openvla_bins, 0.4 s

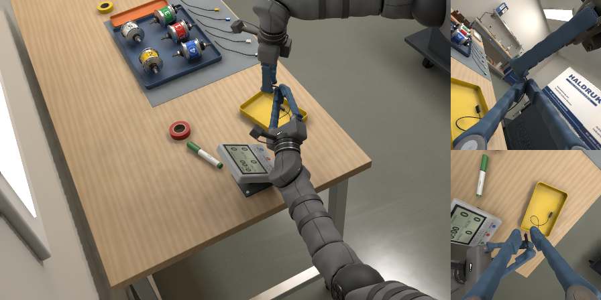R 114 -173 1319, 2 59 81, 30 -78 56, 17. L 149 -154 1324, -1 -87 50, 66 -38 -65, 0. Camera 1088, -12 -65 -75

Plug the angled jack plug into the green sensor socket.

128 129 129 126 139 115 35 128 128 128 128 128 128 0
